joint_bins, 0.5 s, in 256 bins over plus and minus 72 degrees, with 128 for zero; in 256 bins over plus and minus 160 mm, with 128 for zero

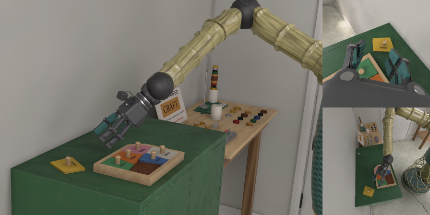R joints 116 26 54 109 54 30 73, 811 76 1008, 58 46 -68, 62 -78 0, 64. Torso joints 640. Base. Camera 163 1401 1512, 32 -91 -26, -94 -35 6

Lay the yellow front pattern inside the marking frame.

139 113 102 110 184 88 73 165 128 128 128 128
